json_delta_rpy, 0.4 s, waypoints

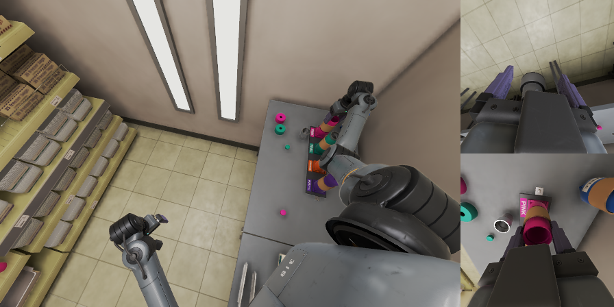R 188 -797 961, 0 0 -100, -68 -73 0, 55. L 432 167 930, 0 0 -100, 0 -100 0, 94. Base. Head -46 65. Camera 202 -43 1698, 29 -30 -91, -72 -70 0

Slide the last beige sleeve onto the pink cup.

{"right": {"position": {"x": 0.4, "y": 0.4, "z": -20.5}, "rotation": {"roll": 0.0, "pitch": -0.1, "yaw": 0.0}}, "left": {"position": {"x": -0.1, "y": 0.1, "z": -0.1}}, "base": {"forward": 0.2, "left": 0.0, "turn_left": 0.0}, "head": {"pan": 0.1, "tilt": -0.1}}
